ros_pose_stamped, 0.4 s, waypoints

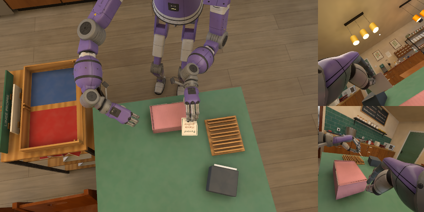R 602 -71 968, -14 43 -89, 41 84 34, 3, tips 15 38 125, 21 56 126, 4 56 125, -12 56 122. L 571 172 996, 83 20 -53, -51 -12 -85, 0, tips 15 -42 123, 21 -52 125, 4 -54 124, -12 -49 121. Base. Camera 888 125 2005, -33 -9 -94, -20 98 -2
right_pose: {position: {x: 0.6024, y: -0.0708, z: 0.9684}, orientation: {x: -0.193, y: -0.954, z: -0.203, w: 0.112}}
right_gripper: {position: 0.0030}
right_thumb: {thumb_x: 0.0153, thumb_y: 0.0380, thumb_z: 0.1247}
right_index: {index_x: 0.0208, index_y: 0.0559, index_z: 0.1257}
right_middle: {middle_x: 0.0039, middle_y: 0.0562, middle_z: 0.1252}
right_ring: {ring_x: -0.0124, ring_y: 0.0565, ring_z: 0.1217}
left_pose: {position: {x: 0.5711, y: 0.1717, z: 0.9962}, orientation: {x: -0.685, y: 0.542, z: -0.300, w: 0.383}}
left_gripper: {position: 0.0000}
left_thumb: {thumb_x: 0.0150, thumb_y: -0.0416, thumb_z: 0.1229}
left_index: {index_x: 0.0211, index_y: -0.0516, index_z: 0.1248}
left_middle: {middle_x: 0.0040, middle_y: -0.0538, middle_z: 0.1241}
left_ring: {ring_x: -0.0119, ring_y: -0.0489, ring_z: 0.1208}
base: {forward: 0.0000, left: 0.0000, turn_left: 0.000}

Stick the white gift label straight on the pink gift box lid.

right_pose: {position: {x: 0.6027, y: -0.0706, z: 0.9685}, orientation: {x: -0.193, y: -0.954, z: -0.203, w: 0.112}}
right_gripper: {position: 0.0024}
right_thumb: {thumb_x: 0.0154, thumb_y: 0.0380, thumb_z: 0.1248}
right_index: {index_x: 0.0208, index_y: 0.0558, index_z: 0.1257}
right_middle: {middle_x: 0.0039, middle_y: 0.0563, middle_z: 0.1252}
right_ring: {ring_x: -0.0125, ring_y: 0.0569, ring_z: 0.1217}
left_pose: {position: {x: 0.5333, y: 0.0946, z: 0.9929}, orientation: {x: -0.703, y: 0.505, z: -0.292, w: 0.406}}
left_thumb: {thumb_x: 0.0171, thumb_y: -0.0525, thumb_z: 0.1189}
left_index: {index_x: 0.0199, index_y: -0.0435, index_z: 0.1216}
left_middle: {middle_x: 0.0048, middle_y: -0.0490, middle_z: 0.1213}
left_ring: {ring_x: -0.0118, ring_y: -0.0496, ring_z: 0.1207}
base: {forward: 0.0000, left: 0.0002, turn_left: 0.000}
